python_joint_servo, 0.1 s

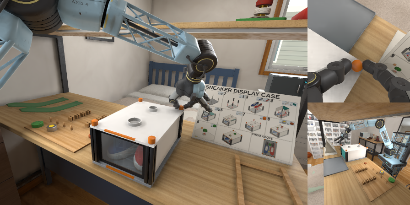R joints 0 32 -31 80 55 68 -1, 861 -144 188, 42 41 -81, 71 -71 1, 17, tips 0 -25 176, 30 125 156, 0 16 180, -30 122 159. Torso joints 271. Base. Camera 240 -482 421, 73 61 -31, 65 -76 6
arm.servo_j([0.004, 0.564, -0.545, 1.398, 0.959, 1.187, -0.025])
arm.gripper.move(0.017)
arm.move_thumb(0.000, -0.025, 0.176)
arm.move_index(0.030, 0.125, 0.156)
arm.move_middle(0.000, 0.016, 0.180)
arm.move_ring(-0.030, 0.122, 0.159)
torso.move(0.271)
base.move(0.000, 0.000, 0.000)

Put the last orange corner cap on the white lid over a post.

arm.servo_j([0.004, 0.564, -0.545, 1.399, 0.958, 1.187, -0.025])
arm.gripper.move(0.002)
arm.move_thumb(0.000, -0.020, 0.175)
arm.move_middle(0.000, 0.009, 0.177)
arm.move_ring(-0.030, 0.125, 0.156)
